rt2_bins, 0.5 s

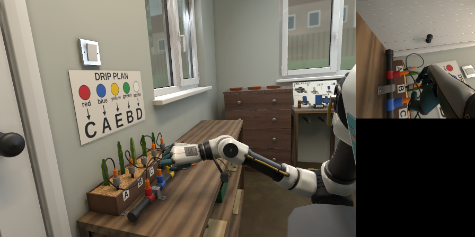R 580 -250 107, 83 -4 -56, 35 82 46, 14, tips 17 27 106, 17 67 108, 6 43 74, -10 40 66, -21 39 59. Base. Camera 191 327 409, 48 -86 -18, -88 -47 -8

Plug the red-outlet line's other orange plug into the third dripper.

0 133 73 143 193 180 71 218 128 128 128 128 128 128 128 128 128 128 128 128 128 128 128 128 128 128
